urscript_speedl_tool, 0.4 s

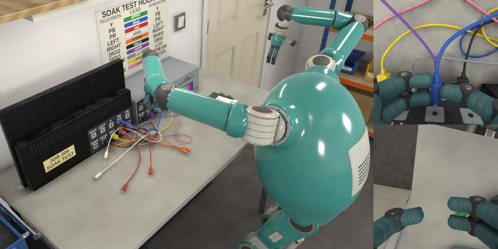R 409 734 1571, -9 99 5, -42 1 -91, 26, tips 0 -22 130, 12 21 131, -12 21 130. L -138 852 1347, 2 100 1, -63 2 -77, 7, tips 0 13 128, 12 -11 130, -12 -11 131. Base. Camera 1785, 0 57 82, 100 -1 0

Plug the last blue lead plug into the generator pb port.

speedl(in_tool([0.000, 0.000, 0.000, 0.00, 0.00, 0.00]), a=5) # right
rq_move(202) # right
set_thumb([0.000, 0.000, 0.000]) # right
set_index([0.000, 0.000, 0.000]) # right
set_middle([0.000, 0.000, 0.000]) # right
speedl(in_tool([-0.026, -0.001, 0.003, -0.01, -0.01, 0.02]), a=5) # left
rq_move(255) # left
set_thumb([0.000, 0.000, 0.000]) # left
set_index([0.000, 0.000, 0.000]) # left
set_middle([0.000, 0.000, 0.000]) # left
set_base([0.000, 0.000, 0.000])
